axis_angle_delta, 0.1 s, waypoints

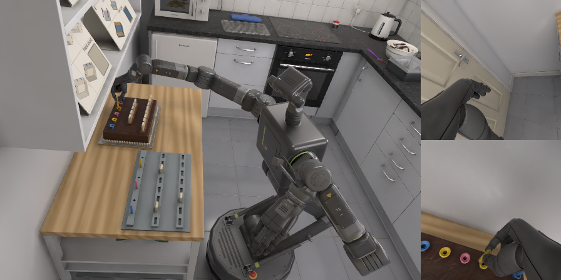R 696 -477 144, 16 17 -97, 89 -44 7, 0, tips 15 37 124, 17 55 125, 6 45 63, -10 42 56, -22 42 51. L 343 432 258, 0 -1 -100, -91 -42 0, 96, tips 15 12 123, 21 -106 124, 4 -106 125, -13 -107 122, -28 -104 102. Base. Camera 726 831 999, -30 -71 -64, -95 28 12

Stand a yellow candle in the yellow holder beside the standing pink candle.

right position: -0.4 -1.2 -0.4; rotation: -0.33 -0.93 0.16 0.9; gripper: 0.0; thumb: 0.1 1.0 -0.4; index: 0.1 -1.0 -0.3; middle: 0.0 0.0 0.0; ring: 0.0 0.0 0.0; little: 0.1 -0.1 0.1
left position: 0.0 0.0 0.0; rotation: 0.71 0.39 -0.58 0.5
base: 0.0 -0.1 0.0
